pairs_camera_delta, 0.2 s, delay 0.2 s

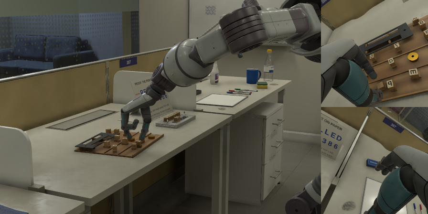R 333 -266 2579, 0 98 20, -81 -12 58, 119, tips 21 -14 152, 30 130 154, 6 130 155. L -93 103 1922, 0 98 20, 99 3 -14, 14, tips 21 -34 154, 23 -82 155, 9 -54 92. Base. Camera 555, 0 -98 -20

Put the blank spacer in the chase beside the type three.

R: position x=+0 y=+0 z=+0 index index_x=+0 index_y=+0 index_z=+0 | L: position x=-2 y=+11 z=-3 rotation rx=+0.0 ry=-0.5 rz=-0.1 grip=-1 thumb thumb_x=+0 thumb_y=+0 thumb_z=+0 index index_x=+0 index_y=+1 index_z=-1 middle middle_x=+0 middle_y=+1 middle_z=-1 | base forward=+0 left=+0 turn_left=+0.0
